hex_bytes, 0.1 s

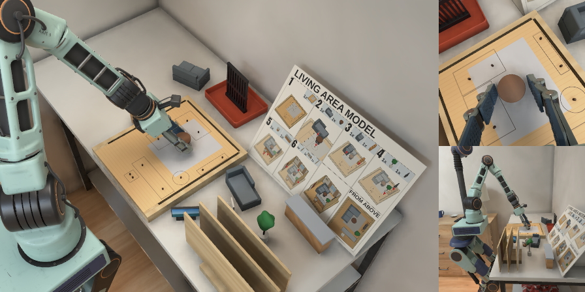R -95 1077 862, 45 87 18, 38 0 -93, 58. Base. Camera 1143, 1 79 61, 100 -1 0

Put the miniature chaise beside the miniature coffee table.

8178007AE80080080094E800800800
